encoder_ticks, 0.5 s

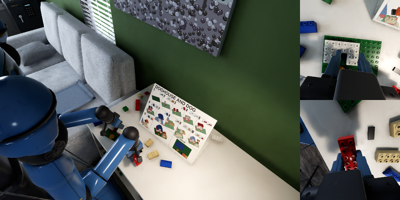R joints -16 -11 109 0 -98 -70, 358 -136 48, 0 0 -100, 100 -7 0, 30. L joints -35 -10 111 -19 -87 48, 404 77 82, 38 13 -92, 26 -97 -3, 41. Torso joints 701. Base. Camera 126 -548 978, 45 53 -72, 76 -65 0
1867,1927,3289,2049,930,1248,30,1652,1935,3313,1834,1060,2594,41,701,0,0,2048

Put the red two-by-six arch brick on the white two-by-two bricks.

1648,2064,3212,2052,865,1321,0,1958,2072,3232,1992,947,1945,41,701,0,0,2048
